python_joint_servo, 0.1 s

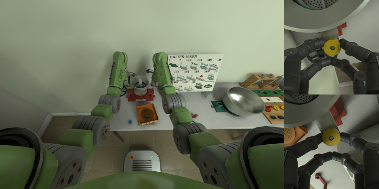R joints -8 35 32 40 128 137 162, 646 -120 190, 0 0 -100, 90 -43 0, 23, tips 18 -19 146, 18 20 146, -18 5 141, -18 -4 141. L joints -6 46 5 59 123 144 115, 655 134 190, 0 0 -100, -97 24 0, 19, tips 18 18 145, 18 -17 145, -18 -5 141, -18 4 140. Torso joints 834. Base. Head 0 55. Camera 109 -3 810, 57 0 -82, 0 -100 0
right.servo_j([-0.142, 0.612, 0.551, 0.707, 2.238, 2.385, 2.823])
right.gripper.move(0.023)
right.move_thumb(0.018, -0.019, 0.146)
right.move_index(0.018, 0.020, 0.146)
right.move_middle(-0.018, 0.005, 0.141)
right.move_ring(-0.018, -0.004, 0.141)
left.servo_j([-0.105, 0.809, 0.093, 1.036, 2.149, 2.518, 2.007])
left.gripper.move(0.019)
left.move_thumb(0.018, 0.018, 0.145)
left.move_index(0.018, -0.017, 0.145)
left.move_middle(-0.018, -0.005, 0.141)
left.move_ring(-0.018, 0.004, 0.140)
torso.move(0.834)
base.move(0.000, 0.000, 0.000)
head.move(-0.005, 0.955)

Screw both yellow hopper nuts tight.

right.servo_j([-0.142, 0.610, 0.552, 0.713, 2.234, 2.392, 2.849])
right.gripper.move(0.008)
right.move_thumb(0.021, 0.015, 0.127)
right.move_index(0.001, -0.028, 0.111)
right.move_middle(-0.018, -0.023, 0.120)
right.move_ring(-0.018, 0.025, 0.120)
left.servo_j([-0.104, 0.810, 0.093, 1.035, 2.149, 2.517, 2.007])
left.gripper.move(0.004)
left.move_thumb(0.017, -0.014, 0.127)
left.move_index(0.029, 0.026, 0.116)
left.move_middle(-0.018, 0.025, 0.120)
left.move_ring(-0.018, -0.025, 0.120)
head.move(-0.003, 0.955)
